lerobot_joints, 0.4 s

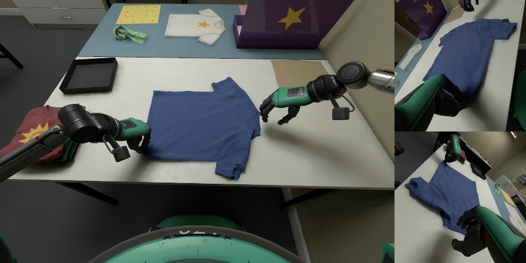R joints 92 73 -107 103 116 -44 -57, 454 -253 848, 0 0 -100, 34 94 0, 32, tips 15 24 124, 21 70 126, 4 70 125, -13 70 122, -27 72 109. L joints 11 60 -29 131 48 -65 10, 365 175 817, -10 9 -99, -76 63 13, 0, tips 16 -38 125, 22 -50 125, 8 -48 126, -13 -47 122, -27 -49 110. Torso joints 257. Base. Head 0 51. Camera 122 0 1296, 54 0 -84, 0 -100 0
{"right_j1.pos": 92.3, "right_j2.pos": 72.7, "right_j3.pos": -107.1, "right_j4.pos": 102.9, "right_j5.pos": 116.4, "right_j6.pos": -44.2, "right_j7.pos": -57.2, "right_grip.pos": 33, "right_thumb_x.pos": 14.8, "right_thumb_y.pos": 23.6, "right_thumb_z.pos": 124.4, "right_index_x.pos": 21.0, "right_index_y.pos": 70.1, "right_index_z.pos": 125.6, "right_middle_x.pos": 3.9, "right_middle_y.pos": 70.3, "right_middle_z.pos": 125.4, "right_ring_x.pos": -12.6, "right_ring_y.pos": 70.2, "right_ring_z.pos": 122.1, "right_little_x.pos": -27.5, "right_little_y.pos": 72.4, "right_little_z.pos": 108.8, "left_j1.pos": 10.7, "left_j2.pos": 60.2, "left_j3.pos": -28.7, "left_j4.pos": 131.2, "left_j5.pos": 47.8, "left_j6.pos": -64.7, "left_j7.pos": 10.0, "left_grip.pos": 0, "left_thumb_x.pos": 15.8, "left_thumb_y.pos": -38.0, "left_thumb_z.pos": 125.2, "left_index_x.pos": 22.3, "left_index_y.pos": -49.7, "left_index_z.pos": 125.5, "left_middle_x.pos": 7.7, "left_middle_y.pos": -47.6, "left_middle_z.pos": 126.2, "left_ring_x.pos": -12.8, "left_ring_y.pos": -47.2, "left_ring_z.pos": 121.6, "left_little_x.pos": -27.3, "left_little_y.pos": -49.3, "left_little_z.pos": 109.5, "t1.pos": 257.0, "forward.pos": 0.0, "left.pos": 0.0, "turn_left.pos": 0.0, "pan.pos": 0.0, "tilt.pos": 51.1}

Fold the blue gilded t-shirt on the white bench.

{"right_j1.pos": 95.6, "right_j2.pos": 78.7, "right_j3.pos": -108.9, "right_j4.pos": 114.5, "right_j5.pos": 100.1, "right_j6.pos": -38.3, "right_j7.pos": -30.5, "right_grip.pos": 33, "right_thumb_x.pos": 14.7, "right_thumb_y.pos": 22.9, "right_thumb_z.pos": 123.8, "right_index_x.pos": 21.0, "right_index_y.pos": 70.0, "right_index_z.pos": 125.7, "right_middle_x.pos": 4.0, "right_middle_y.pos": 70.7, "right_middle_z.pos": 124.6, "right_ring_x.pos": -12.6, "right_ring_y.pos": 70.2, "right_ring_z.pos": 122.1, "right_little_x.pos": -27.4, "right_little_y.pos": 71.8, "right_little_z.pos": 109.1, "left_j1.pos": 10.7, "left_j2.pos": 60.1, "left_j3.pos": -28.7, "left_j4.pos": 131.2, "left_j5.pos": 47.8, "left_j6.pos": -64.7, "left_j7.pos": 10.0, "left_grip.pos": 0, "left_thumb_x.pos": 18.9, "left_thumb_y.pos": -72.1, "left_thumb_z.pos": 109.2, "left_index_x.pos": 18.2, "left_index_y.pos": -30.0, "left_index_z.pos": 116.6, "left_middle_x.pos": 5.3, "left_middle_y.pos": -38.9, "left_middle_z.pos": 120.7, "left_ring_x.pos": -12.7, "left_ring_y.pos": -47.6, "left_ring_z.pos": 121.6, "left_little_x.pos": -27.2, "left_little_y.pos": -49.2, "left_little_z.pos": 109.5, "t1.pos": 257.0, "forward.pos": 0.0, "left.pos": -0.1, "turn_left.pos": 0.0, "pan.pos": 0.0, "tilt.pos": 51.0}
